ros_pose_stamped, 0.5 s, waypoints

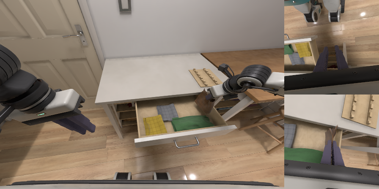R 505 -388 839, 43 -13 -89, 14 -97 21, 4. L 279 191 932, 2 -18 -98, -14 97 -18, 22. Base. Head 0 48. Camera 149 0 1259, 67 0 -74, 0 -100 0
right_pose: {position: {x: 0.5052, y: -0.3876, z: 0.8387}, orientation: {x: 0.969, y: 0.089, z: 0.213, w: 0.087}}
right_gripper: {position: 0.0043}
left_pose: {position: {x: 0.2792, y: 0.1914, z: 0.9317}, orientation: {x: -0.069, y: 0.994, z: -0.089, w: 0.006}}
left_gripper: {position: 0.0224}
base: {forward: 0.0000, left: 0.0000, turn_left: 0.000}
head: {pan: 0.002, tilt: 0.839}

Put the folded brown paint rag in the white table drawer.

right_pose: {position: {x: 0.5115, y: -0.3815, z: 0.7935}, orientation: {x: 0.963, y: 0.095, z: 0.214, w: 0.130}}
right_gripper: {position: 0.0020}
base: {forward: 0.0002, left: 0.0000, turn_left: 0.000}
